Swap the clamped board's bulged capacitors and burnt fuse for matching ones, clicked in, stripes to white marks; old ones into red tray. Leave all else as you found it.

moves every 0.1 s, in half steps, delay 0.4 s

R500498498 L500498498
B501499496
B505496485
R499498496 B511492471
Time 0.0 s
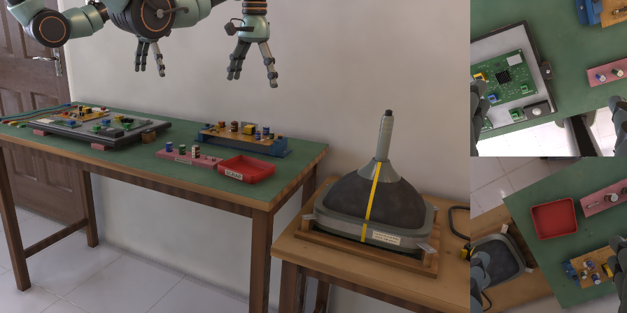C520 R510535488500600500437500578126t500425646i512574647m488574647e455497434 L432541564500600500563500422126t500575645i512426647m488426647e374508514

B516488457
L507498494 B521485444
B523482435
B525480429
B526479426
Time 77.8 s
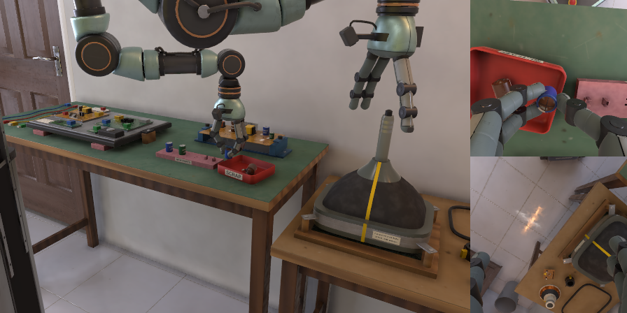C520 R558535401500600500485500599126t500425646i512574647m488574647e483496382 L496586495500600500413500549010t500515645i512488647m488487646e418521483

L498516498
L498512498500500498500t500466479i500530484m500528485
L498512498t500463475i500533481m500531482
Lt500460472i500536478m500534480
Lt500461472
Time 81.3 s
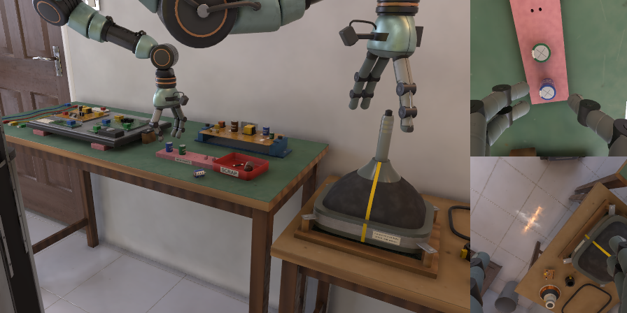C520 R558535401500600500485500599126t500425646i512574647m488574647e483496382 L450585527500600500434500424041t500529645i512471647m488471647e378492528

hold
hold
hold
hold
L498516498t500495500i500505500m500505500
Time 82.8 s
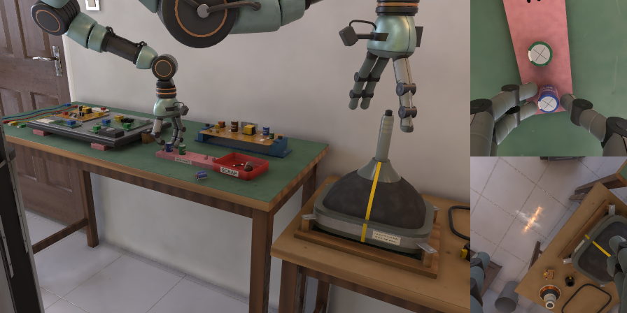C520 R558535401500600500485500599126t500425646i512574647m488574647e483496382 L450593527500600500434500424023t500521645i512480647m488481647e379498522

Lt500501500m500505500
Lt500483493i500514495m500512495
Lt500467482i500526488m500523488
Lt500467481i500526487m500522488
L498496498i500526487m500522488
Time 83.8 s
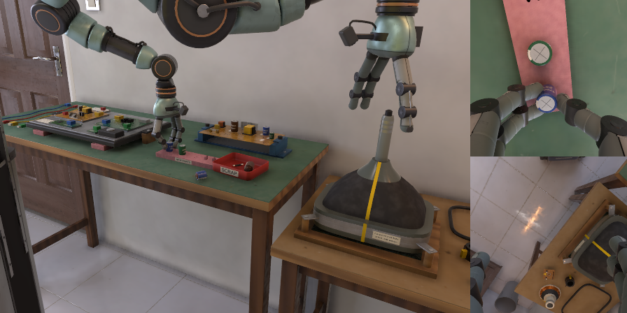C520 R558535401500600500485500599126t500425646i512574647m488574647e483496382 L450592527500600500434500424010t500515644i512486647m488489646e379498522

L604476513502570500500
L609480512500578500500
L611480512500580500500t500468481i500529485m500524487
L607480512502580500500t500465477i500532482m500527484
L607478512502582500500t500468481i500529485m500524487
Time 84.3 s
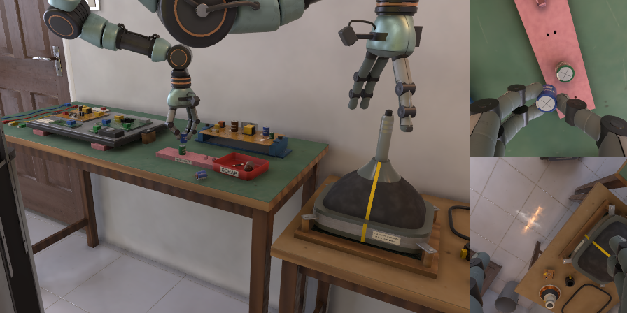C520 R558535401500600500485500599126t500425646i512574647m488574647e483496382 L464585529500600500417501444010t500515644i512486647m488489646e386500524

L607478512502582500500t500465478i500532483m500527485
L607478512502580500500t500462474i500535480m500530482
L605480513502576500500t500460472i500536479m500531481
L599480510500568500500i500536478
L576484507500546500500
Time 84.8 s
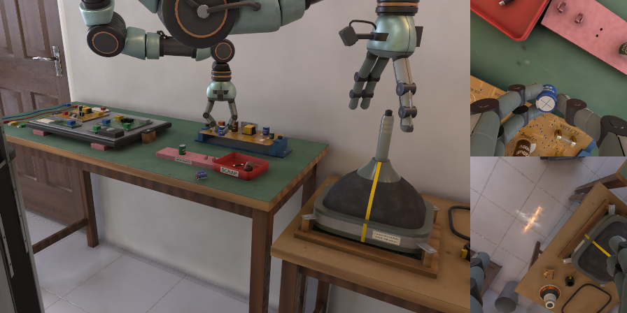C520 R558535401500600500485500599126t500425646i512574647m488574647e483496383 L493580533500600500401500514009t500514644i512486647m488489646e413511516

L550488505502522498500t500461472
L525492502502508498500t500465477i500533482m500528484
Lt500469482i500529485m500524487
Lt500471484i500527486m500522489
hold
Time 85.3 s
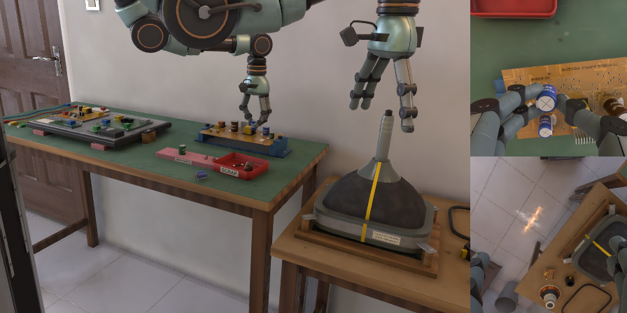C520 R558535401500600500485500599126t500425646i512574647m488574647e483496383 L518576536499600500423500564009t500514644i512486646m488489646e442508510

L498498498
L498508500498496498500
L498520500495494495500
L497528503494492493500
L496530501494494493500
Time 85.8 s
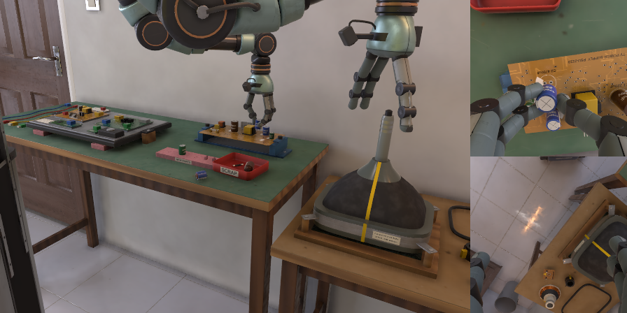C520 R558535401500600500485500599126t500425646i512574647m488574647e483497383 L520576537500600500425500566009t500514644i512486647m488489646e445506509

L496524499495496497500
L498514498
L499508496
L499508496
L497510497t500467480i500531483m500526486
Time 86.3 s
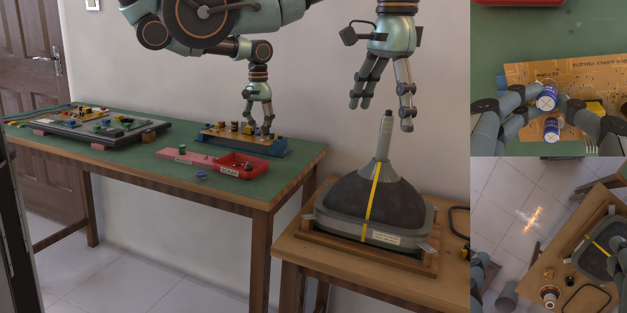C520 R558535401500600500485500599126t500425646i512574647m488574647e483496383 L520583537504600496421506562009t500514644i512486647m488489646e445506510

L498516498t500464476i500534480m500529483
L498520498t500461472i500536478m500531481
L497524497
L495528497
L496528499t500461472i500535480m500532481
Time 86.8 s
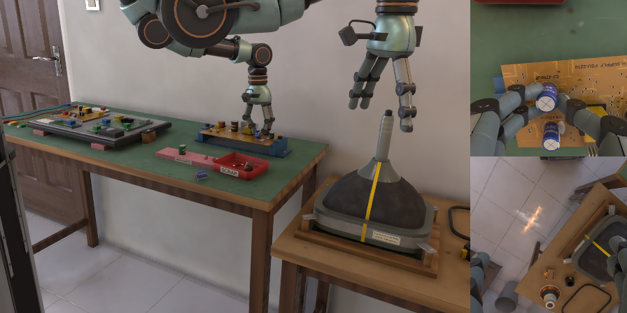C520 R558535401500600500485500599126t500425646i512574647m488574647e483496383 L520584537505600495421507561009t500514644i512486646m488489646e446505510

hold
hold
L496518499
L496510499
L496502499
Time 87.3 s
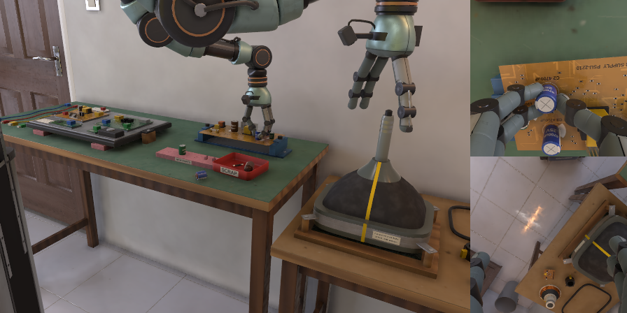C520 R557535400500600500485500599126t500425646i512574647m488574647e483496382 L520586537505600495421507561008t500514643i512486646m488490645e448505510

L495496497
L497494497
L498494498
Lt500464476i500533482m500529483
Lt500468480i500529485m500525486
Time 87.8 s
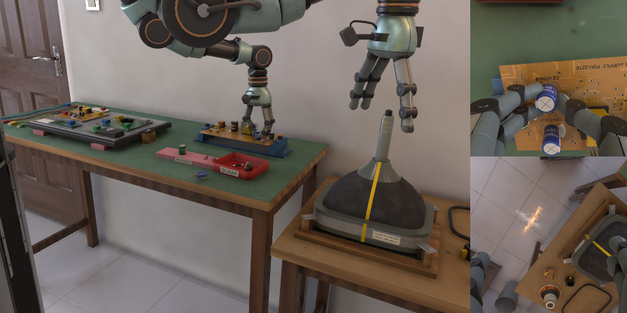C520 R558535401500600500485500599126t500425646i512574647m488574647e483496382 L520586537504600495421507561009t500514643i512486646m488489646e447505510

L498494498t500469482i500528486m500525487
Lt500466478i500531483m500528484
Lt500471483i500526488m500523488
L498496498t500489496i500509497m500508497
Lt500501500i500499500m500499500
L498498498t500502500i500498500m500498500
Lt500503500i500497500m500497500
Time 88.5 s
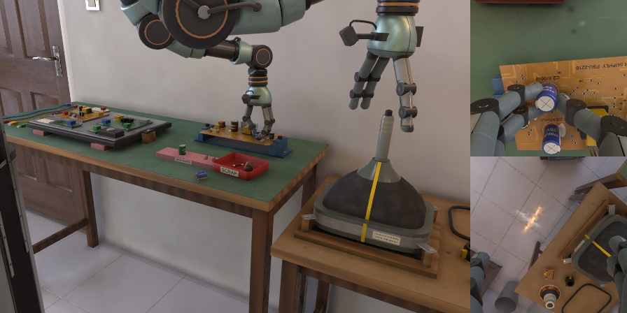C520 R558535401500600500485500599126t500425646i512574647m488574647e483496383 L520585537504600495421507561009t500514644i512486647m488489646e446506510

L497482497t500503499i500497499m500497499
L495460497t500514500i500488499m500484499
L489428496502500502500t500517501i500484499m500477499
L478404495505500503500t500513501i500487500m500483500
L465400491505500505500t500506501i500493500m500492501
L455406490505500505500m500499501
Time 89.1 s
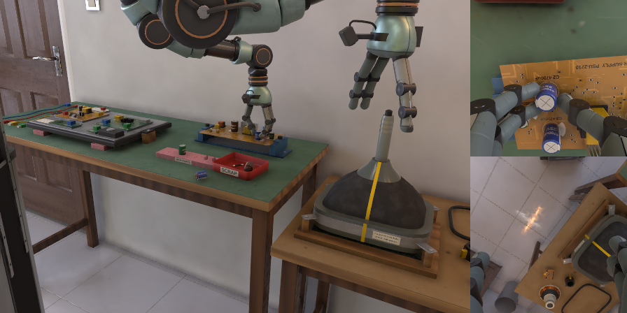C520 R558535401500600500485500599126t500425646i512574647m488574647e483496383 L520584537504600495421506561017t500518644i512482647m488485646e446506510

L459426491503500505500
L470450493501500504500m500501500
L485474495500500502500
L495492497
hold
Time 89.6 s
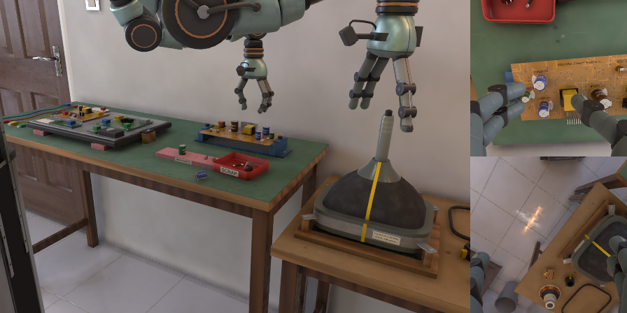C520 R558535401500600500485500599126t500425646i512574647m488574647e483496383 L514562536502600499421502561050t500533645i512467646m488466646e436507515

hold
L494488493t500496500i500504500m500504500
L488482484t500495500i500505500m500505500
L474502459500506500500t500495500m500505500
L461532435500510500500t500495500i500505500m500505500
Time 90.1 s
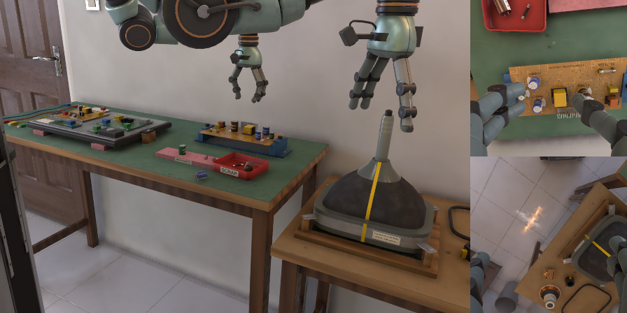C520 R558535401500600500485500599126t500425646i512574647m488574647e483496382 L510556536500600500421500561049t500534645i512467646m488467647e433507517

L451548421500514500500t500496500i500505500m500505500
L451550419500516500500t500499500i500500501m500501500
L451552419500518500500t500491498i500506499m500507499
L454552422500518500500t500499500i500502500m500502500
L453554420500518500500t500492498i500507499m500506499
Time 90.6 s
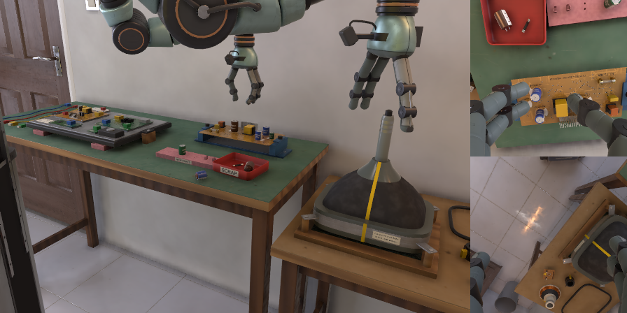C520 R558535401500600500485500599126t500425646i512574647m488574647e483496383 L505558528500600500424500564039t500528646i512472646m488472647e427510514

L453552420500518500500t500503501i500500501m500499501
L451552421500518500500
L451552419500518500500i500498500
L454550422500518500500m500499500
L457546430500514500500
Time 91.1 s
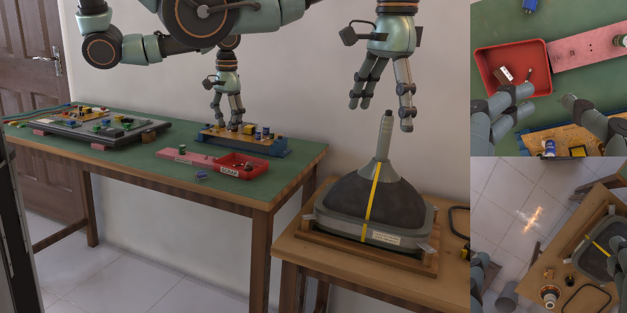C520 R558535401500600500485500599126t500425646i512574647m488574647e483496383 L493572507500600500435500576028t500522645i512477646m488478646e414519498

L464538442500510500500
L475526461
L487512480
hold
L500498500
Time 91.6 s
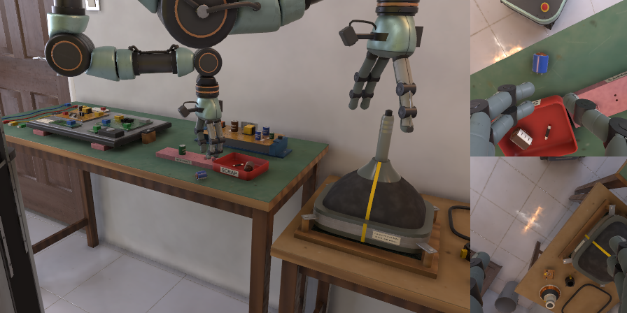C520 R558535401500600500485500599126t500425646i512574647m488574647e483496382 L481585487500600500447500585031t500525646i512477646m488476647e402521476

hold
L498500500
L498510500500502500500
L496520499
L496530501
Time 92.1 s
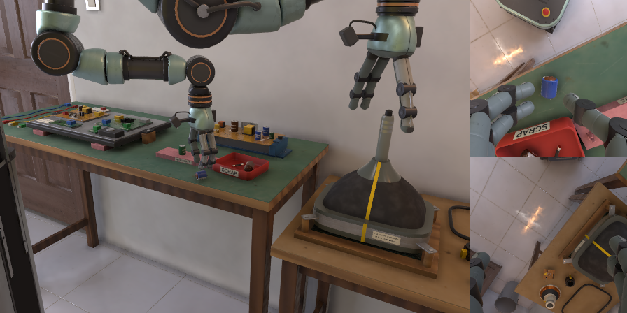C520 R558535401500600500485500599126t500425646i512574647m488574647e483496382 L478589482500600500449500586031t500525646i512477646m488476647e400520470

L498534500500502500500
L498528500
L498520498
L498510498
hold
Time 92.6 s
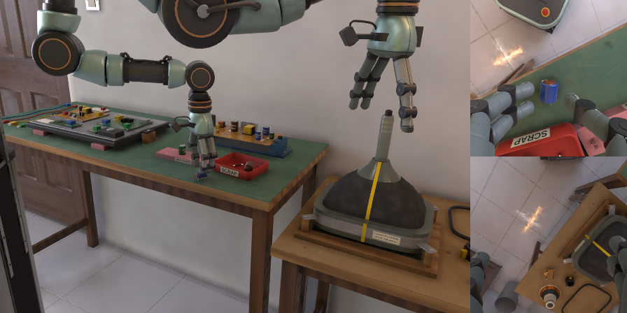C520 R558535401500600500485500599126t500425646i512574647m488574647e483496382 L478593482500600500450500586031t500525646i512477646m488476647e400521470

L498498500
hold
hold
hold
Lt500495500i500504500m500506500
hold
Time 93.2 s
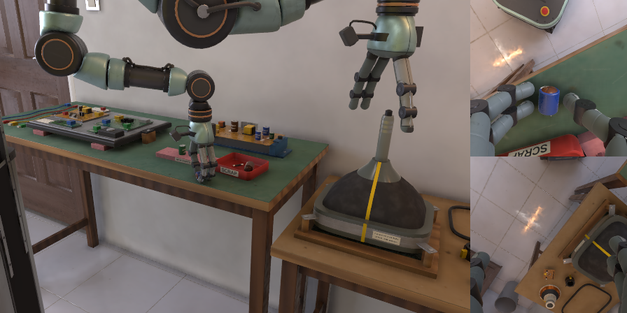C520 R558535401500600500485500599126t500425646i512574647m488574647e483496382 L478598482500600500450500587031t500525646i512477646m488476647e401521471

Lt500495500i500504500
Lt500495500i500504500m500506500
Lt500495500i500504500m500506500
Lt500499500i500504500m500503500
Lt500497499i500501500m500503499
Lt500492497i500504498m500507497
Lt500487495i500508497m500510496
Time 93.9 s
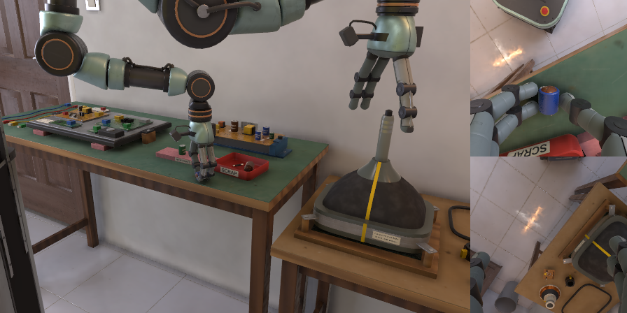C520 R558535401500600500485500599126t500425646i512574647m488574647e483496382 L478598482500600500450500587020t500519646i512481646m488482647e401521471

Lt500486495i500509497m500511496
Lt500486495i500509497
Lm500511496
hold
hold
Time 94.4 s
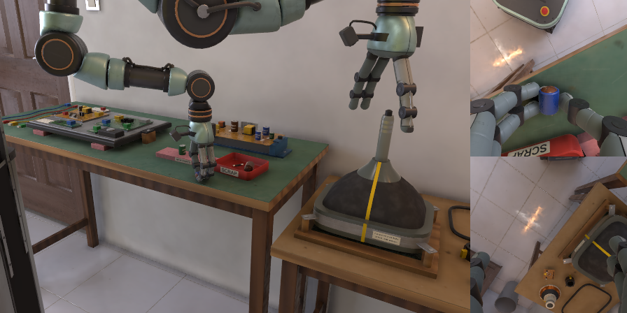C520 R558535401500600500485500599126t500425646i512574647m488574647e483496382 L478598482500600500450500587017t500518646i512482646m488484647e401521471

L498488498
L500476500500498500500
L510464506500486500500
L524458515500472500500
L544464529500454500500
L556476539500440500500
L561486542500436500500
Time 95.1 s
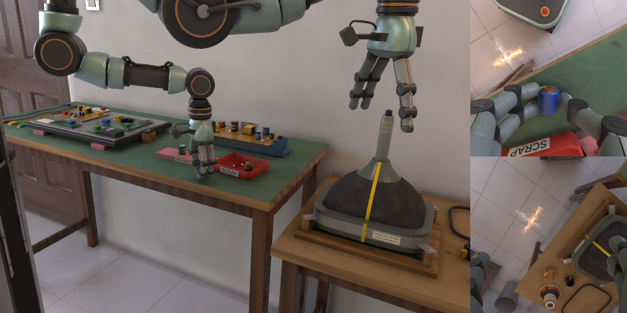C520 R558535401500600500485500599126t500425646i512574647m488574647e483496382 L478596482500600500450500587016t500517645i512483646m488484647e401521470

L558490538500440500500
L544492529500456500500
L529494520500476498500
L512496509500490498500
L502496502
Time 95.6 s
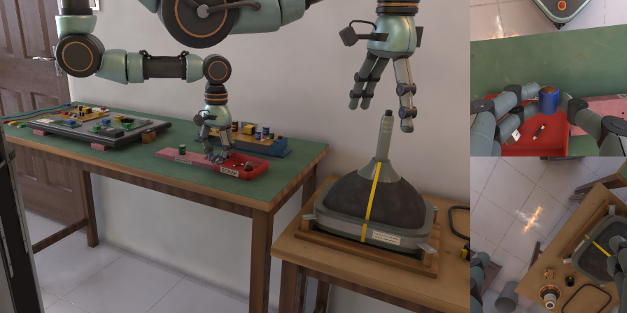C520 R558535401500600500485500599126t500425646i512574647m488574647e483496382 L489589490500600500419500558016t500517645i512483646m488484647e411522478

hold
hold
L500514498
L502528498
L502532498
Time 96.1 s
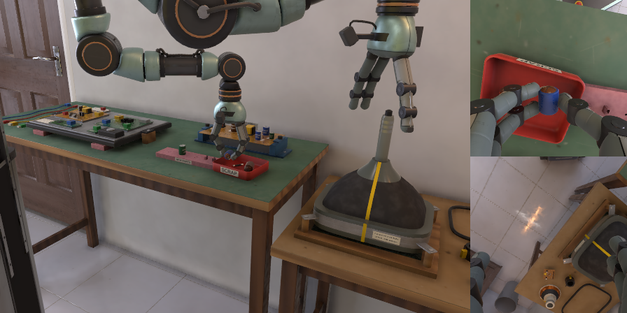C520 R558535401500600500485500599126t500425646i512574647m488574647e483496382 L497588495500600500408500539016t500517645i512483646m488484647e418521483

L500528498
L497524497
L497516497
L498508498
hold
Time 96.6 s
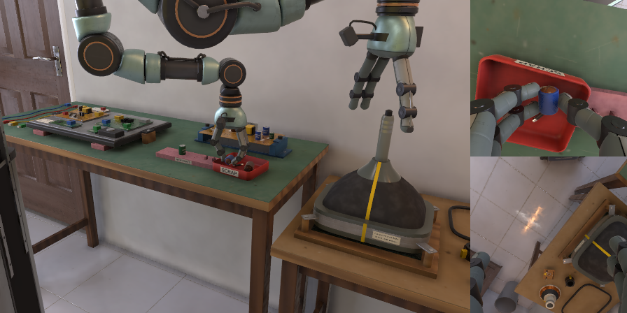C520 R558535401500600500485500599126t500425646i512574647m488574647e483496383 L497592495500600500408500539016t500517645i512483646m488484647e419521482

hold
hold
Lt500493498i500505499m500506498
Lt500501500i500501500m500501500
Lt500501500i500498500m500498500
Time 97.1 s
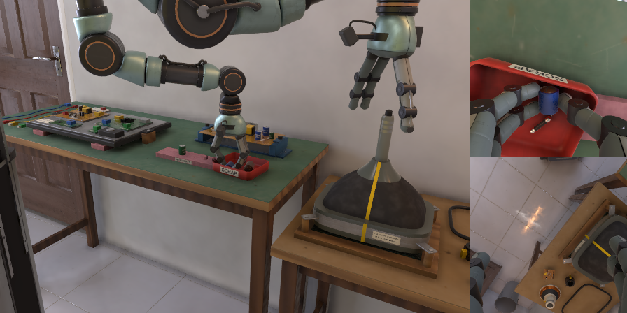C520 R558535401500600500485500599126t500425646i512574647m488574647e483496382 L497596494500600500408500539016t500517645i512483646m488484647e420521482

Lt500502500i500497500m500497500
Lt500503500i500496500m500497500
hold
Li500500499m500497500
Li500501500
Lm500499499
hold
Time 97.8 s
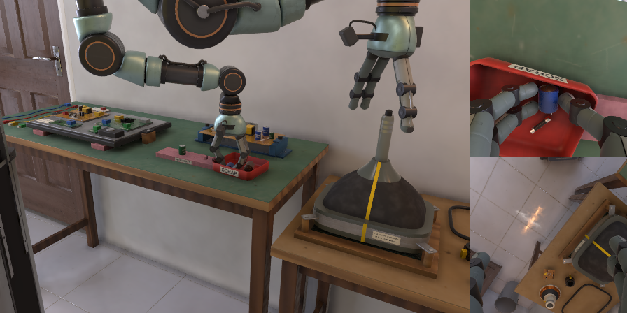C520 R558535401500600500485500599126t500425646i512574647m488574647e483496382 L497596494500600500408500539022t500520646i512480647m488481647e420521482

hold
L500484498t500502499i500498500m500498500
L498466498
L498438498t500502500
L494412499
L481396496
L466396493
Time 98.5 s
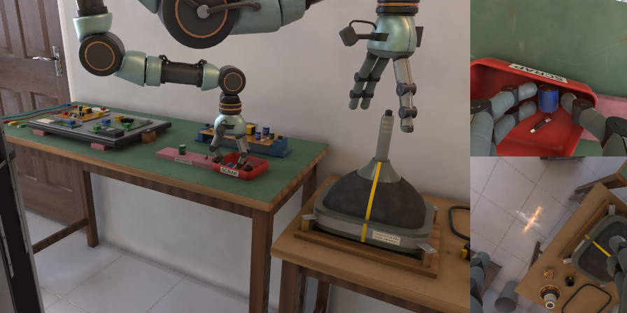C520 R558535401500600500485500599126t500425646i512574647m488574647e483496382 L497595494500600500408500539026t500522646i512479647m488479646e420521482

L454396494
L449402493
L457424493
L470448495500500502500
L485474497
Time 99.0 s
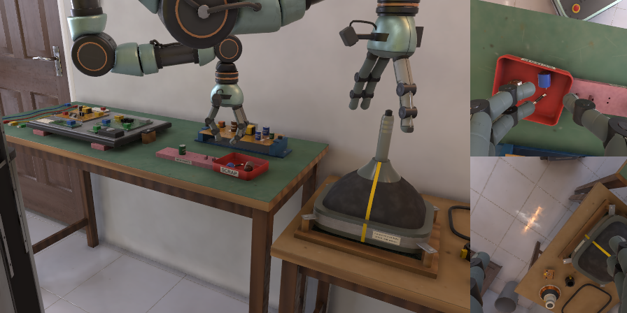C520 R558535401500600500485500599126t500425646i512574647m488574647e483496382 L494574494501600500408501539030t500524646i512477647m488477647e414521483

L493490497
hold
L498498498
hold
hold
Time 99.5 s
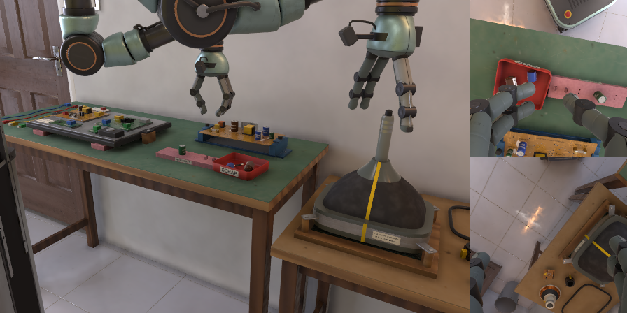C520 R558535401500600500485500599126t500425646i512574647m488574647e483496382 L485556492500600500408500539030t500524646i512477647m488477647e409521485

hold
hold
hold
hold
hold
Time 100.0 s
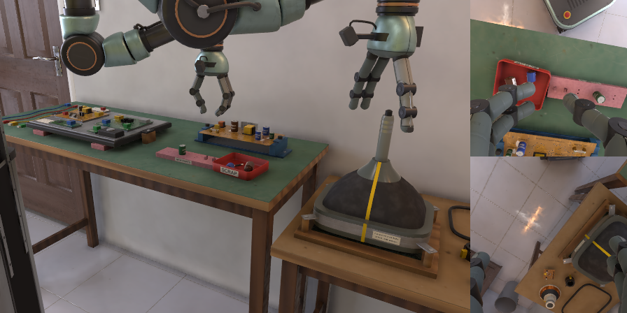C520 R558535401500600500485500599126t500425646i512574647m488574647e483496382 L485556492500600500408500539030t500524646i512477647m488477647e409521485

hold
hold
hold
hold
hold
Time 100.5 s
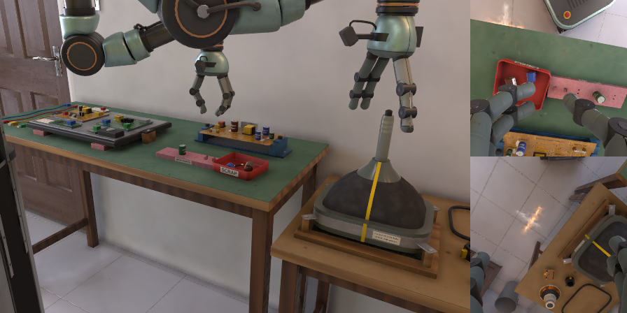C520 R558535401500600500485500599126t500425646i512574647m488574647e483496382 L485556492500600500408500539030t500524646i512477647m488477647e409521485

done
